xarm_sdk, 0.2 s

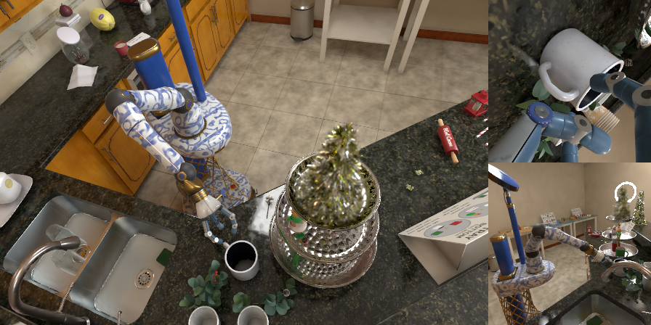R 637 -215 107, 76 -4 -65, 65 -3 76, 46, tips 0 29 102, 27 16 146, -28 16 147. Base. Camera 1078 -340 1110, -51 30 -81, 63 77 -12
arm.set_servo_cartesian([636.6, -214.5, 106.8, 130.7, 0.1, 87.2])
arm.set_gripper_position(275)
arm.move_thumb(0.0, 28.8, 102.3)
arm.move_index(27.4, 16.1, 146.3)
arm.move_middle(-28.2, 16.1, 146.9)
base.move(0.0, 0.0, 0.0)

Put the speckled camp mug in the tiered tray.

arm.set_servo_cartesian([641.8, -205.0, 110.9, 130.7, 0.1, 78.5])
arm.set_gripper_position(277)
arm.move_thumb(0.0, 28.4, 101.5)
arm.move_index(27.2, 16.0, 146.7)
arm.move_middle(-27.9, 16.2, 146.6)
base.move(0.0, -0.2, 0.0)
